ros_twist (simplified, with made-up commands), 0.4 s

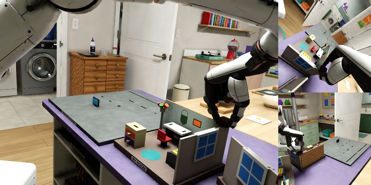R 669 237 164, 19 16 -97, -60 80 2, 14, tips 21 41 176, 22 90 178, 9 64 89, -15 61 79, -31 60 72. Base. Camera 425 -374 378, 2 97 -26, 100 1 10

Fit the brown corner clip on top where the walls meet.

twist: {linear: {x: 0.000, y: 0.000, z: -0.031}, angular: {x: 0.00, y: 0.00, z: 0.00}}
gripper: {position: 0.000}
thumb: {thumb_x: 0.000, thumb_y: 0.000, thumb_z: 0.000}
index: {index_x: 0.000, index_y: 0.000, index_z: 0.000}
middle: {middle_x: 0.000, middle_y: 0.000, middle_z: 0.000}
ring: {ring_x: 0.000, ring_y: 0.000, ring_z: 0.000}
little: {little_x: 0.000, little_y: 0.000, little_z: 0.000}
cmd_vel: {linear: {x: 0.000, y: 0.000}, angular: {z: 0.000}}
